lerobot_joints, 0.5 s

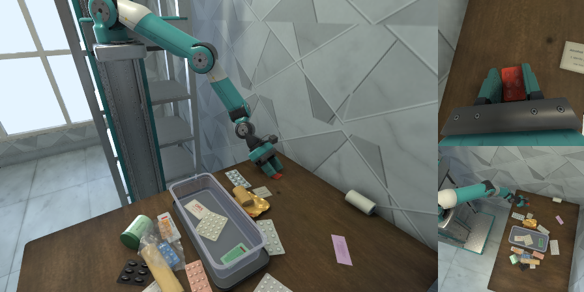R joints -51 109 45 27 -18 -148, 703 294 22, 75 23 -62, 29 -96 0, 37. Torso joints 904. Camera 1190 -208 529, -75 41 -51, 49 87 -1
{"j1.pos": -50.7, "j2.pos": 108.9, "j3.pos": 45.5, "j4.pos": 27.3, "j5.pos": -18.4, "j6.pos": -148.2, "grip.pos": 39, "t1.pos": 903.7}

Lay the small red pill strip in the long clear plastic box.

{"j1.pos": -50.5, "j2.pos": 103.6, "j3.pos": 53.6, "j4.pos": 27.9, "j5.pos": -20.6, "j6.pos": -146.6, "grip.pos": 35, "t1.pos": 903.7}
